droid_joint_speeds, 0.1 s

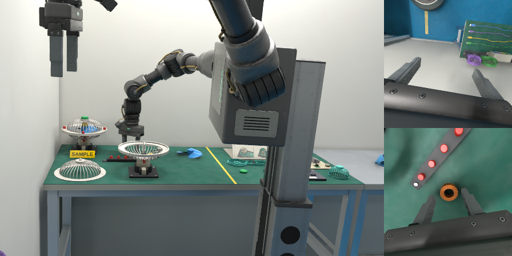R joints 88 67 -125 79 -54 6 -140, 435 -604 837, 0 0 -100, 90 -44 0, 56. L joints -30 147 39 89 -83 47 127, 497 392 1292, 0 0 -100, 0 100 0, 110. Torso joints 793. Base. Camera 300 1204 1368, -8 -97 -22, -100 6 7

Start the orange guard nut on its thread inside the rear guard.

[-0.15, -0.07, 0.00, -0.11, 0.14, 0.03, 0.00, 0.49, 0.00, 0.00, 0.00, 0.00, 0.00, 0.00, 0.00, 0.00, 0.000, 0.000, 0.000, 0.00]
